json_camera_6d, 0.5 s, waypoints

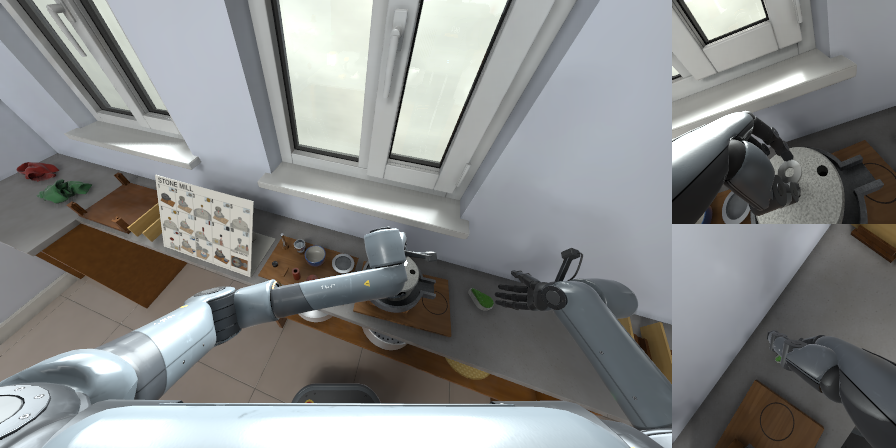R 456 174 640, -64 -1 77, 68 46 57, 9, tips 71 87 86, 30 109 119, 6 116 126, -18 110 120. L 185 105 645, 28 70 66, -18 71 -68, 14, tips 17 -25 123, 25 -66 125, 6 -45 63, -14 -42 57. Base. Head 0 50. Camera 782, 0 -64 -77
{"right": {"position": [0.456, 0.174, 0.640], "rotation": [0.361, -0.886, 0.291, 0.680, 0.464, 0.568], "gripper": 0.009, "thumb": [0.071, 0.087, 0.086], "index": [0.030, 0.109, 0.119], "middle": [0.006, 0.116, 0.126], "ring": [-0.018, 0.110, 0.120]}, "left": {"position": [0.185, 0.105, 0.645], "rotation": [0.944, -0.067, -0.325, -0.182, 0.714, -0.676], "gripper": 0.014, "thumb": [0.017, -0.025, 0.123], "index": [0.025, -0.066, 0.125], "middle": [0.006, -0.045, 0.063], "ring": [-0.014, -0.042, 0.057]}, "base": [0.000, 0.000, 0.000], "head": [0.002, 0.873]}

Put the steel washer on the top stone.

{"right": {"position": [0.455, 0.173, 0.640], "rotation": [0.361, -0.886, 0.291, 0.680, 0.463, 0.568], "gripper": 0.009, "thumb": [0.071, 0.087, 0.086], "index": [0.029, 0.109, 0.119], "middle": [0.006, 0.116, 0.126], "ring": [-0.018, 0.110, 0.120]}, "left": {"position": [0.184, 0.109, 0.650], "rotation": [0.942, -0.070, -0.328, -0.181, 0.718, -0.672], "gripper": 0.000, "thumb": [0.019, -0.034, 0.121], "index": [0.024, -0.058, 0.123], "middle": [0.006, -0.045, 0.063], "ring": [-0.013, -0.043, 0.056]}, "base": [0.000, 0.000, 0.000], "head": [0.005, 0.872]}
